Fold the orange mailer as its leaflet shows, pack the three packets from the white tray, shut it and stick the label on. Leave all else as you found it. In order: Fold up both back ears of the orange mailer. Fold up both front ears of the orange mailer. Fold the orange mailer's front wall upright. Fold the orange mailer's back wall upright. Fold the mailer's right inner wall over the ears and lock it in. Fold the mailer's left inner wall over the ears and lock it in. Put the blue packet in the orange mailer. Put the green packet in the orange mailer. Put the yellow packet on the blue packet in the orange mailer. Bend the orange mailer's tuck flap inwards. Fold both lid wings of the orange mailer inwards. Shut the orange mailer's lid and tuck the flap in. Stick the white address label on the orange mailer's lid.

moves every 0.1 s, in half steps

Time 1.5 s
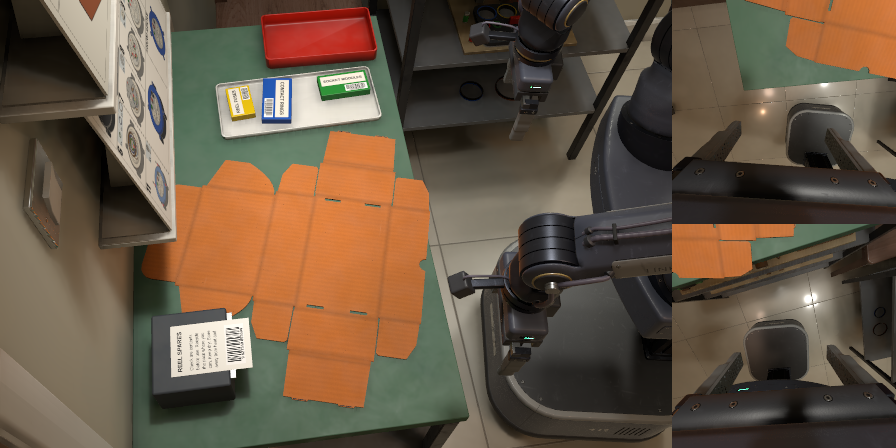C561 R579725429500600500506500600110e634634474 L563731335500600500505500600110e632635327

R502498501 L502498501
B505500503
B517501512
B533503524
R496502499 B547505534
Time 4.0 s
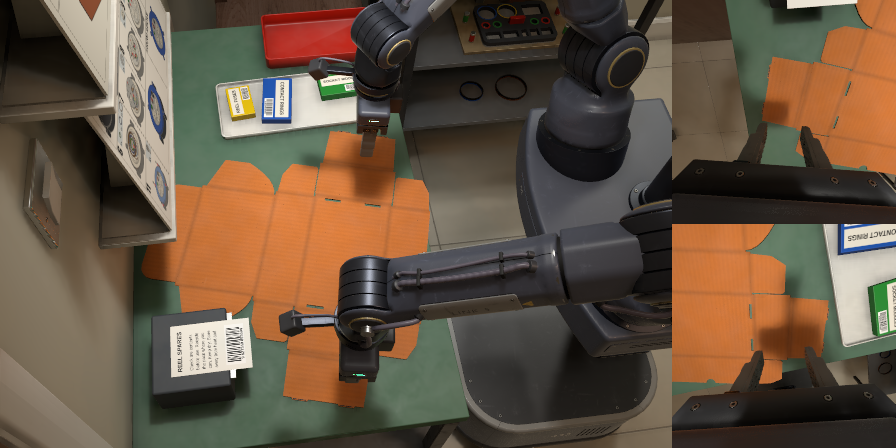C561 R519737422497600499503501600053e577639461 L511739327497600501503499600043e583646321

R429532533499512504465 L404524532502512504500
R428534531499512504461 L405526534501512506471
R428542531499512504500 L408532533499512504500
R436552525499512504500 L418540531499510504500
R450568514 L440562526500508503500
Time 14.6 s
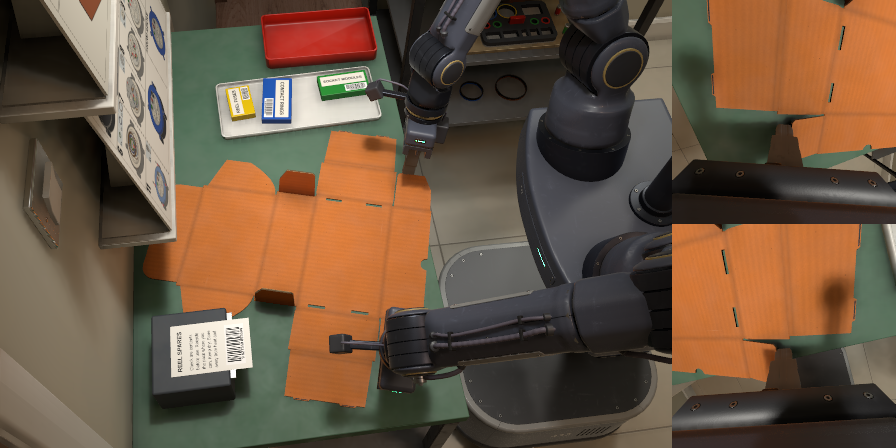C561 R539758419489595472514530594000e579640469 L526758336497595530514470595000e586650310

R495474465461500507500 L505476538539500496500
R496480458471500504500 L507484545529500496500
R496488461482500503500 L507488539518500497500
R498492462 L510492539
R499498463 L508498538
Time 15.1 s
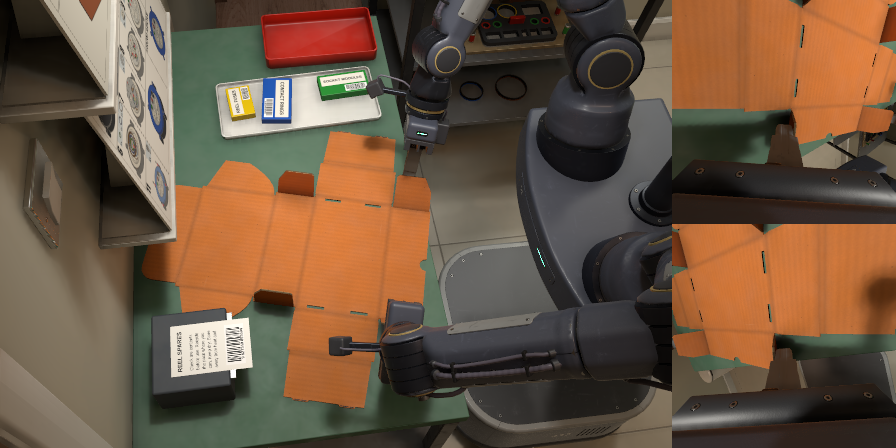C561 R537754410485587452513550586000e578643478 L528754345500586550512450586000e587653305

R499502463 L506502536
R498504465 L506504536
R496506463 L506506536
R495508465 L506508536
R496510463 L505508538
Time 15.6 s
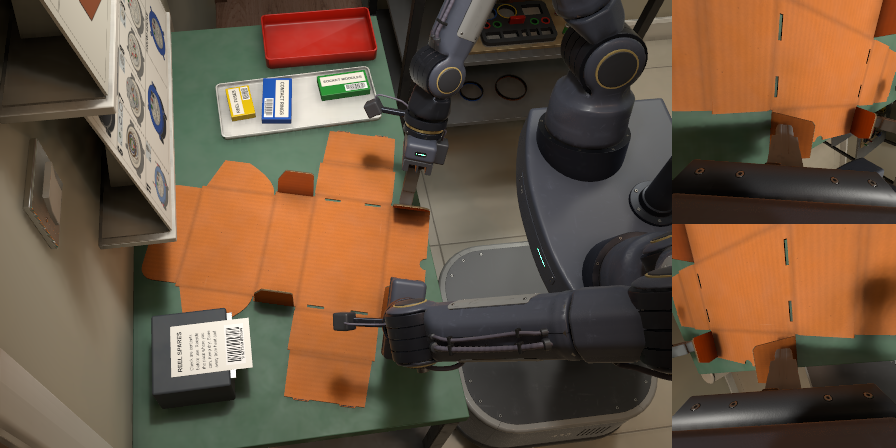C561 R536755401486587452513550586000e572644470 L529755354500587550512450586000e585653308

R497508466 L506508536
R498512467 L506512533
R497514472 L506514531
R500510482 L504510521
R501500498500500500500 L502500504499500502500
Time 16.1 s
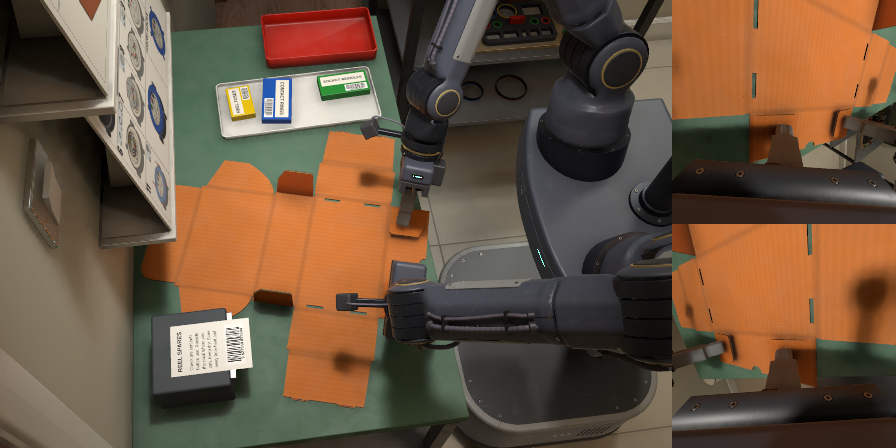C561 R535758393486587452513550586000e567645463 L530758362501587550512450586000e582653310

R505478522508500499500 L499478479490500502500
R507460545518500497500 L495460455482500503500
R511456566531500497500 L492456434468500505500
R510464576541500494500e565464484 L493462427459500506500
R509448564543500494500e560470484 L494448438458500504500
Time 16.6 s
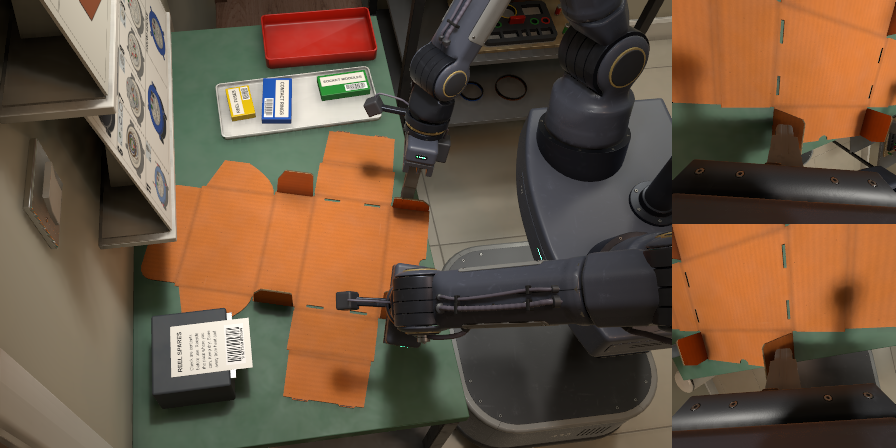C561 R537751405488594469514533594000e580637461 L529751350497595532514468594000e589646315

R505432545541500494500 L494432457461500504500
R504446524525500497500 L498446477473500504500
R502478510511500499500
hold
hold
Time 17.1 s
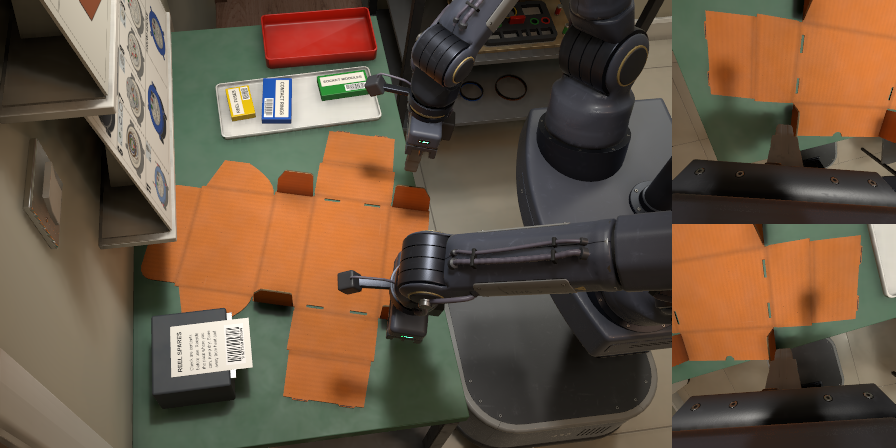C561 R537741411491599487514514598000e587634460 L528742344495599514514486598000e595641320

L502498501
hold
hold
L502498501
hold
R503500503
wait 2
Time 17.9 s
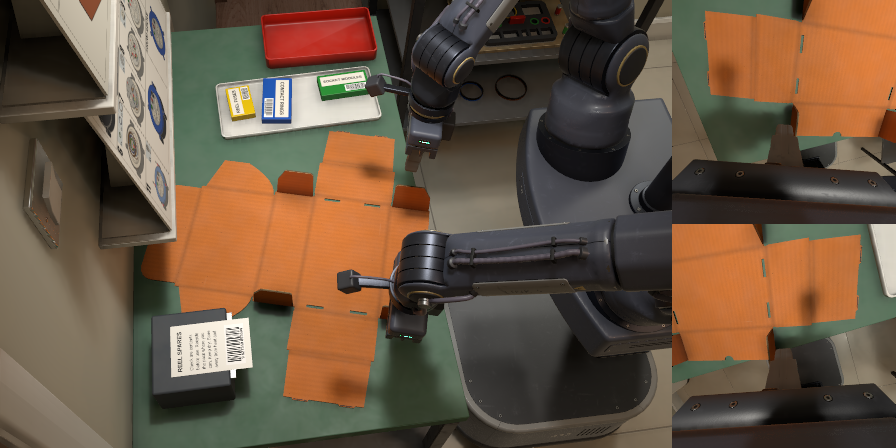C561 R538742411491599487514514598000e587634460 L528742344495599514514486598000e595640320

R506500492502500504510 L488500508506524508510
R511502486504500508513 L473500514511550514508
R514502483505502509500 L465500518513562519500
R514502486505502509519 L465500518513562519509
R514502486505502509500 L466500519515562520500
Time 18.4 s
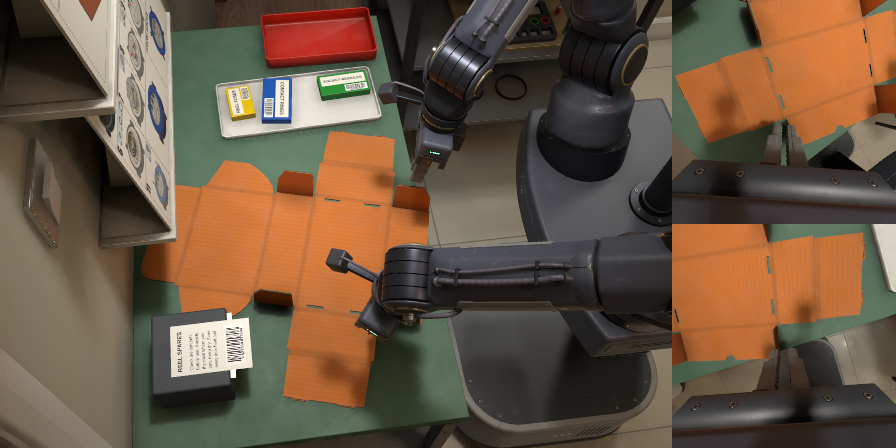C561 R540742408484598491514511598018e589633457 L521742348492596527557482580006e591644316

R514502486505500509514 L468500517515562520506
R515502484504500508500 L469500519515564520500
R514504486504502508500 L470500517513564519509
R506512492 L468500517513564519500
R500522497 L468498517513562519503
